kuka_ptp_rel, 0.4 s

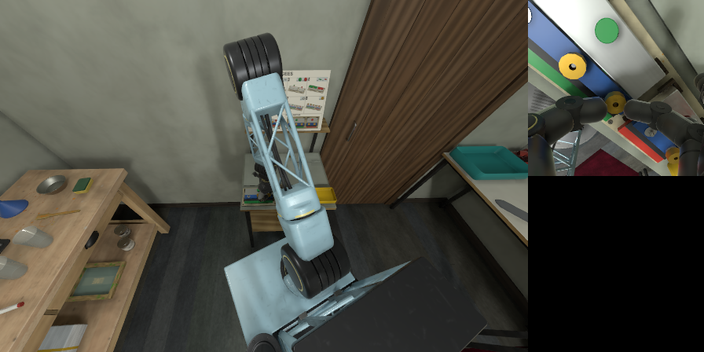R joints -1 42 -12 134 52 3 10, 511 -101 47, 4 -10 -99, 35 -93 11, 16, tips 0 -21 158, 30 95 176, 0 18 161, -30 95 176. Torso joints 610. Camera 9 171 936, 57 -27 -78, -43 -90 0

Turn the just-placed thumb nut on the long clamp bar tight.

PTP_REL {A1 -0.09, A2 0.01, A3 -0.05, A4 0.00, A5 -0.02, A6 0.02, A7 0.07}
GRIP(16.7)
SET_thumb({thumb_x 0.0, thumb_y -10.2, thumb_z 4.9})
SET_middle({middle_x 0.0, middle_y 17.9, middle_z 10.0})
